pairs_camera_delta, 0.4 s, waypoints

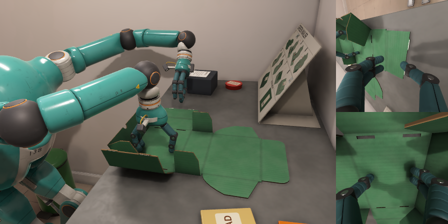R -37 103 814, 8 84 53, -96 -8 27, 80, tips 0 -49 146, 12 48 147, -12 48 147. L 46 -58 1039, -12 98 -17, 27 19 94, 35, tips 0 27 146, 12 -25 147, -12 -26 146. Base. Camera 1321, -7 -89 -44

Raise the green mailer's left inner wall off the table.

R: position x=+1 y=+16 z=+8 rotation rx=-0.1 ry=+0.8 rz=-0.9 grip=+4 thumb thumb_x=+0 thumb_y=-1 thumb_z=-1 index index_x=+0 index_y=+6 index_z=+1 middle middle_x=+0 middle_y=+0 middle_z=+0 | L: position x=+4 y=+6 z=+8 rotation rx=+0.2 ry=+0.0 rz=+0.1 thumb thumb_x=+0 thumb_y=+0 thumb_z=+0 index index_x=+0 index_y=+0 index_z=+0 middle middle_x=+0 middle_y=+0 middle_z=+0 | base forward=+0 left=+0 turn_left=+0.0
